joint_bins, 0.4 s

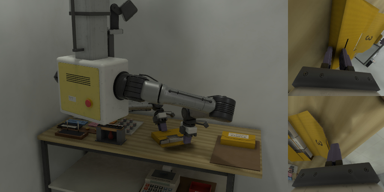R joints 68 64 -97 118 68 -65 -90, 411 -298 75, 6 9 -99, -53 -84 -11, 0. L joints 50 3 -57 57 -104 83 7, 539 -60 38, -31 -49 -82, -45 -68 58, 23. Torso joints 382. Base. Camera -979 -1010 772, 78 57 -27, 59 -81 1

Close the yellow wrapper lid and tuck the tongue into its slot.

117 117 125 114 119 136 130 0 128 128 128 128 128 128 128 59 128 128 128 128
